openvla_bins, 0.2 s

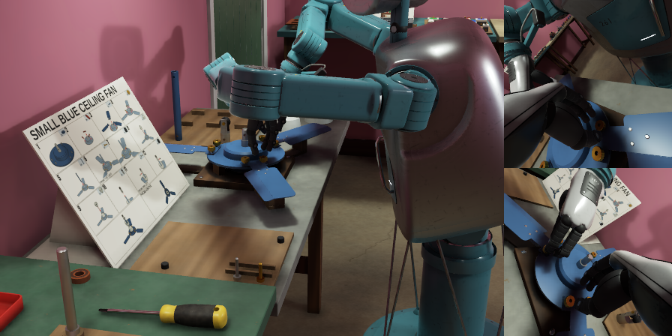R 48 -103 1680, 2 93 36, -97 11 -21, 23, tips 15 28 125, 24 66 125, 6 66 125. L 22 -49 1576, 2 93 36, -66 28 -70, 24, tips 15 -27 125, 24 -66 125, 6 -66 125. Base. Camera 616, -2 -93 -36

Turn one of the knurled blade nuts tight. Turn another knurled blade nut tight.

118 116 123 128 98 117 61 128 128 128 128 128 128 128 128 128 125 128 127 126 63 103 64 128 128 128 128 128 128 128 128 128 128 128 128
